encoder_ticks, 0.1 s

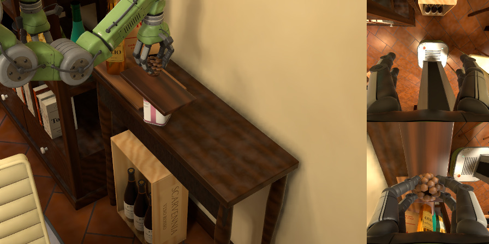R joints -8 22 31 66 105 165 -67, 579 -125 197, 0 1 -100, -100 -1 0, 27, tips 19 -21 145, 18 22 146, -18 22 146, -18 -21 145. L joints -28 -64 95 85 110 160 -133, 308 78 223, 0 0 -100, 0 -100 0, 126, tips 18 74 147, 18 -74 147, -18 -74 147, -18 74 147. Torso joints 741. Camera -120 -1194 1057, 46 60 -65, 81 -59 3
1955,2294,2396,2799,3248,3920,1288,27,19,-21,145,18,22,146,-18,22,146,-18,-21,145,1732,1323,3132,3020,3295,3867,539,126,18,74,147,18,-74,147,-18,-74,147,-18,74,147,741

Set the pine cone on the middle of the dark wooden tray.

1976,2295,2365,2820,3271,3891,1292,12,18,-3,138,18,-4,135,-18,-5,135,-18,5,134,1732,1323,3132,3020,3295,3866,539,126,18,74,147,18,-74,147,-18,-74,147,-18,74,147,741
